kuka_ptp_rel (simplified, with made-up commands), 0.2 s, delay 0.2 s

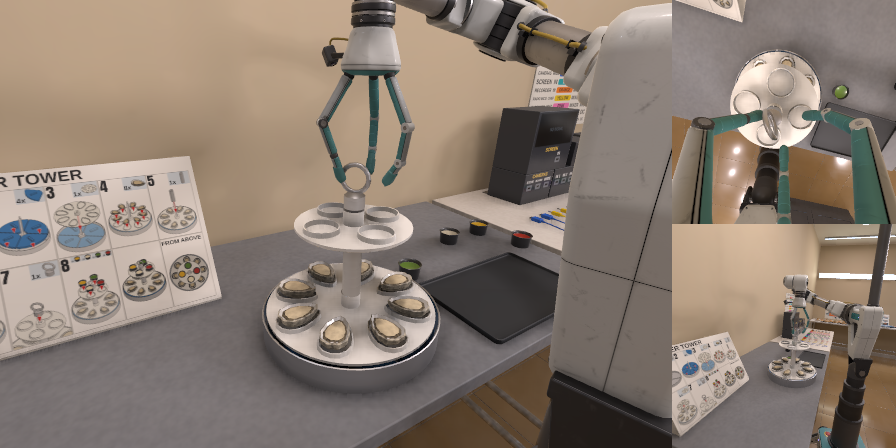R joints 110 38 -85 114 -70 98 16, 377 -68 1105, 0 0 -100, -47 -88 0, 65, tips 0 -40 200, 33 19 199, -33 19 199. Torso joints 345. Base. Camera 14 365 1253, 65 -66 -38, -71 -71 1

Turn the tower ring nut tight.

PTP_REL {A1 0.47, A2 1.20, A3 0.25, A4 3.16, A5 0.91, A6 -0.36, A7 0.39}
GRIP(66.3)
SET_thumb({thumb_x 0.0, thumb_y 1.2, thumb_z -0.8})
